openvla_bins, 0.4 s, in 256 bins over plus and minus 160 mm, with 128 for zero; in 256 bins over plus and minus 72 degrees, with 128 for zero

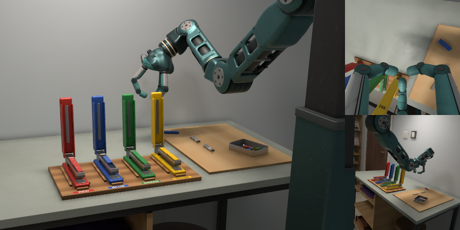R -71 -47 1473, -25 97 8, 96 24 13, 22, tips 0 -19 136, 17 10 136, -17 10 136. Base. Camera 473, 3 -97 -25

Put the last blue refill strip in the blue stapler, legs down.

162 168 202 136 133 147 38 128 128 128 128 128 128 128 128 128 128 128 128
